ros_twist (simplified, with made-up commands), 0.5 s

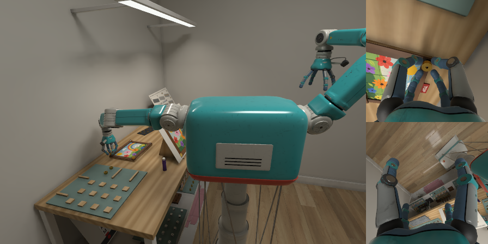R 279 -394 465, 0 0 -100, 0 100 0, 126, tips 0 -73 123, 72 0 123, 0 72 123, -72 0 123. L 297 768 39, -1 0 -100, -77 64 1, 27, tips 0 20 123, 20 0 123, 0 -20 123, -20 0 123. Base. Camera -747 111 654, 93 15 -35, 14 -99 -4

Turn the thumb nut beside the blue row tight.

right_twist: {linear: {x: 0.000, y: 0.000, z: 0.000}, angular: {x: 0.00, y: 0.00, z: 0.00}}
right_gripper: {position: 0.126}
right_thumb: {thumb_x: 0.000, thumb_y: 0.000, thumb_z: 0.000}
right_index: {index_x: 0.000, index_y: 0.000, index_z: 0.000}
right_middle: {middle_x: 0.000, middle_y: 0.000, middle_z: 0.000}
right_ring: {ring_x: 0.000, ring_y: 0.000, ring_z: 0.000}
left_twist: {linear: {x: 0.001, y: 0.000, z: 0.000}, angular: {x: 0.00, y: 0.00, z: 1.90}}
left_gripper: {position: 0.027}
left_thumb: {thumb_x: 0.000, thumb_y: 0.000, thumb_z: 0.000}
left_index: {index_x: 0.000, index_y: 0.000, index_z: 0.000}
left_middle: {middle_x: 0.000, middle_y: 0.000, middle_z: 0.000}
left_ring: {ring_x: 0.000, ring_y: 0.000, ring_z: 0.000}
cmd_vel: {linear: {x: 0.000, y: 0.000}, angular: {z: 0.000}}
